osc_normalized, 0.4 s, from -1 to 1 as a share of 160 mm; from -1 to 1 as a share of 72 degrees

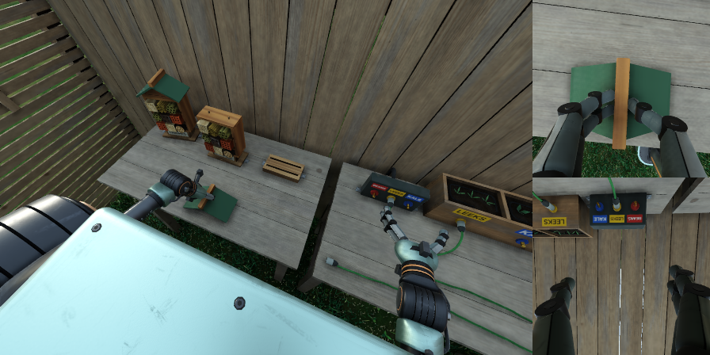R 478 -265 297, 96 -8 -28, 6 100 -7, 126, tips 0 -75 146, 12 74 147, -12 74 147. L 399 430 85, 34 2 -94, 6 -100 0, 15, tips 0 17 146, 12 -16 147, -12 -16 147. Base. Camera 116 30 841, 52 22 -83, 40 -92 0

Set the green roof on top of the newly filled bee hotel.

[0.000, 0.001, 0.000, 0.000, 0.000, 0.000, -1.00, 0.000, 0.000, 0.000, 0.000, 0.000, 0.000, 0.000, 0.000, 0.000, 0.002, -0.002, 0.016, 0.000, 0.000, 0.000, 0.99, 0.000, -0.122, -0.071, 0.000, 0.093, -0.048, 0.000, 0.092, -0.043, 0.000, 0.000, 0.000]
